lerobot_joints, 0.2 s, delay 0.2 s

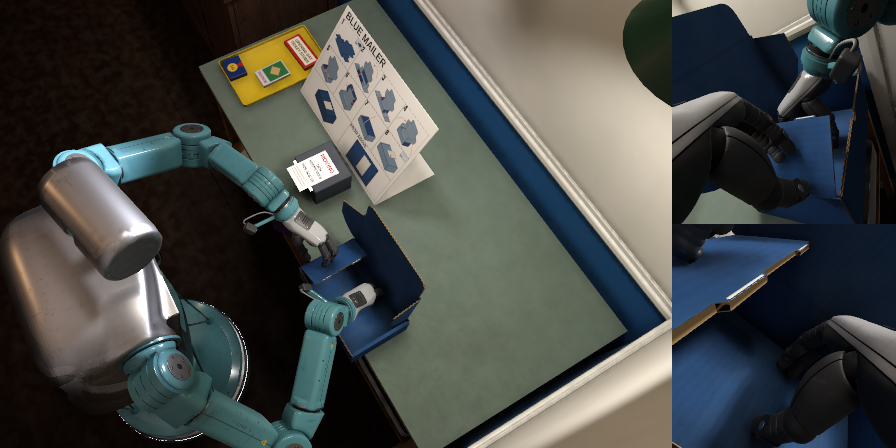R joints 45 46 -36 119 36 -79 47, 539 -226 18, 2 10 -99, 100 3 3, 56, tips 15 11 124, 21 82 126, 4 82 125. L joints 70 14 -60 105 53 -62 29, 491 -108 110, -5 -37 -93, -62 74 -26, 30, tips 15 -24 124, 21 -70 126, 4 -69 125. Torso joints 202. Base. Camera 299 -521 1407, 20 33 -92, 87 -49 1
{"right_j1.pos": 45.0, "right_j2.pos": 46.5, "right_j3.pos": -35.9, "right_j4.pos": 118.7, "right_j5.pos": 35.6, "right_j6.pos": -79.0, "right_j7.pos": 46.9, "right_grip.pos": 58, "right_thumb_x.pos": 15.0, "right_thumb_y.pos": 11.0, "right_thumb_z.pos": 124.2, "right_index_x.pos": 21.1, "right_index_y.pos": 81.8, "right_index_z.pos": 125.6, "right_middle_x.pos": 3.9, "right_middle_y.pos": 82.4, "right_middle_z.pos": 125.2, "left_j1.pos": 70.3, "left_j2.pos": 14.2, "left_j3.pos": -59.7, "left_j4.pos": 104.8, "left_j5.pos": 52.7, "left_j6.pos": -62.4, "left_j7.pos": 29.3, "left_grip.pos": 32, "left_thumb_x.pos": 14.6, "left_thumb_y.pos": -24.1, "left_thumb_z.pos": 124.3, "left_index_x.pos": 20.8, "left_index_y.pos": -69.6, "left_index_z.pos": 125.8, "left_middle_x.pos": 4.3, "left_middle_y.pos": -69.2, "left_middle_z.pos": 125.4, "t1.pos": 202.4, "forward.pos": 0.0, "left.pos": 0.0, "turn_left.pos": 0.0}

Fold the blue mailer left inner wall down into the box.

{"right_j1.pos": 43.4, "right_j2.pos": 46.6, "right_j3.pos": -36.3, "right_j4.pos": 118.1, "right_j5.pos": 34.3, "right_j6.pos": -76.9, "right_j7.pos": 47.0, "right_grip.pos": 42, "right_thumb_x.pos": 17.0, "right_thumb_y.pos": 21.0, "right_thumb_z.pos": 124.3, "right_index_x.pos": 21.1, "right_index_y.pos": 81.6, "right_index_z.pos": 125.7, "right_middle_x.pos": 3.9, "right_middle_y.pos": 79.8, "right_middle_z.pos": 125.2, "left_j1.pos": 76.4, "left_j2.pos": 11.4, "left_j3.pos": -63.0, "left_j4.pos": 92.7, "left_j5.pos": 66.7, "left_j6.pos": -63.3, "left_j7.pos": 6.5, "left_grip.pos": 32, "left_thumb_x.pos": 14.7, "left_thumb_y.pos": -24.0, "left_thumb_z.pos": 124.4, "left_index_x.pos": 20.4, "left_index_y.pos": -70.6, "left_index_z.pos": 126.2, "left_middle_x.pos": 4.4, "left_middle_y.pos": -69.4, "left_middle_z.pos": 125.5, "t1.pos": 201.6, "forward.pos": 0.1, "left.pos": 0.1, "turn_left.pos": 0.0}
